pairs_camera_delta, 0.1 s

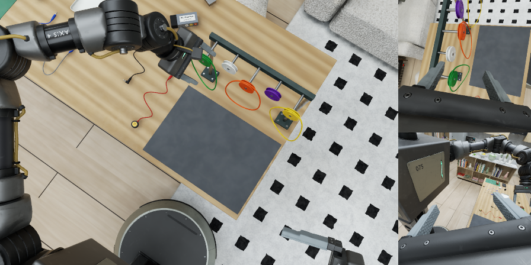R 146 233 547, -92 -21 34, 16 -97 -18, 110. L 8 -175 831, 56 18 81, -54 82 19, 78. Camera 1166, 0 -20 -98

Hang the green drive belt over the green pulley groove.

R: position x=+0 y=+0 z=+0 rotation rx=+0.0 ry=+0.1 rz=+0.0 | L: position x=-28 y=+35 z=-28 grip=+22
